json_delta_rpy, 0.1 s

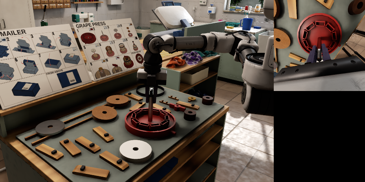R 642 -11 1011, 0 0 -100, -83 -56 0, 17. Base. Camera 94 712 1412, 61 -70 -37, -75 -66 2

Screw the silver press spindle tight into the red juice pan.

{"arm": {"position": {"x": 0.3, "y": 0.4, "z": -0.1}, "rotation": {"roll": 0.0, "pitch": 0.0, "yaw": -11.9}, "grip": 0.00}}
